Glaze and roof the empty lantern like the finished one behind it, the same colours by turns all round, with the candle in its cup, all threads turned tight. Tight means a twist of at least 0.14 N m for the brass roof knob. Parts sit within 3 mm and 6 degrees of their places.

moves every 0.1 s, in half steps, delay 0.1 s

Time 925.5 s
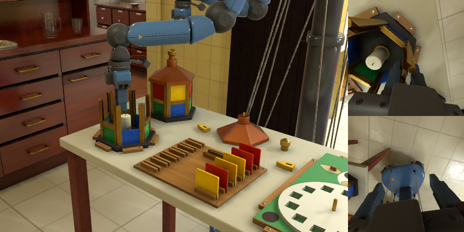C522 R510584671500600500532500595094e586549669 L459611543500600500469500595024e537544559

L504400498
L508400494
L527424483500506498491
L555460464500516498500
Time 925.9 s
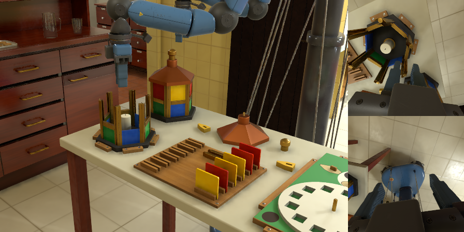C522 R510584671500600500532500595094e586549669 L461591542500600500471500596024e539545559

L577494450500524498500
L586516444500530498500
L586526444500534500500
L584530446500536500500
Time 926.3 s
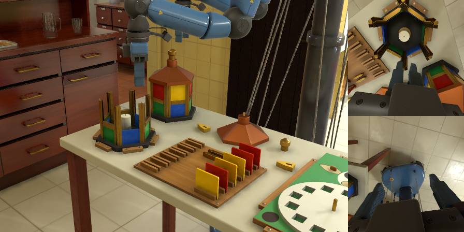C522 R510584671500600500532500595094e586549669 L479593530500600500492500600015e552549558

L582534448500536498500
L577538450500536498500
L573542452498536500500
L573548452498538500500
